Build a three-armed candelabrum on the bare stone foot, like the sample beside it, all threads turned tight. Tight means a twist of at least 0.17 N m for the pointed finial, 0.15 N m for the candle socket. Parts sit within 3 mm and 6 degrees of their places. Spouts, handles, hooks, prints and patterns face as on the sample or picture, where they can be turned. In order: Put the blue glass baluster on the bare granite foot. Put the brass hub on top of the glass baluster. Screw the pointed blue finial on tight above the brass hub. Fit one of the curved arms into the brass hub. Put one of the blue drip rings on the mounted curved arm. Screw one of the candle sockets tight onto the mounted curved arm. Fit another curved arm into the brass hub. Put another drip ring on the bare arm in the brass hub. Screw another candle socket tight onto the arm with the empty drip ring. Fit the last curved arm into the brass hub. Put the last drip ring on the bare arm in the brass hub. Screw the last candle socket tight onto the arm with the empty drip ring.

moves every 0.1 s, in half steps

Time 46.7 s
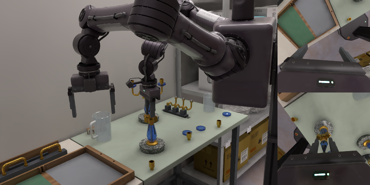C517 R505615546500600501460499592034e549508594 L460579465500600500599500513110e509503410

hold
R505500503
R504500505
hold
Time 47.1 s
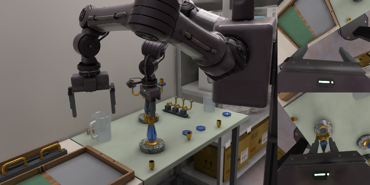C517 R505615546500600501460500592034e549508594 L460579465500600500599500513110e509503410

R503500502
hold
hold
R504498501499500502484
hold
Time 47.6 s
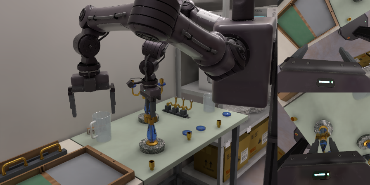C517 R506615547500600500460500592034e549508595 L460579465500600500599500513110e509503410

R502498501
hold
R501498503500500500492
hold
R501498503500518500500
